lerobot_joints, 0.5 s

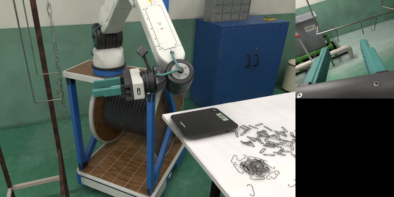R joints -50 46 85 -74 99 -47, 797 314 257, 54 -83 -9, -84 -55 0, 50. Camera 1320 714 535, -81 -39 -43, -43 90 0
{"j1.pos": -50.2, "j2.pos": 46.0, "j3.pos": 85.0, "j4.pos": -74.5, "j5.pos": 99.2, "j6.pos": -47.0, "grip.pos": 45}

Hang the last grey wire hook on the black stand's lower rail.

{"j1.pos": -51.8, "j2.pos": 44.9, "j3.pos": 85.4, "j4.pos": -73.5, "j5.pos": 100.7, "j6.pos": -47.3, "grip.pos": 45}
